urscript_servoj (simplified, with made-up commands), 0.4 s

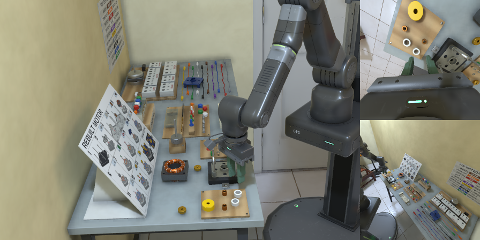R joints -4 47 86 0 47 16, 573 -33 75, 0 0 -100, -21 -98 0, 33. Torso joints 492. Base. Camera 1355 616 826, -58 -66 -47, -71 70 -9
servoj([-0.0634, 0.8212, 1.5039, -0.0045, 0.8187, 0.2762])
rq_move(179)
set_torso([0.492])
set_base([0.000, 0.000, 0.0000])

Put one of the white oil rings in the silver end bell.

servoj([-0.0800, 0.8989, 1.4882, -0.0048, 0.7567, 0.2932])
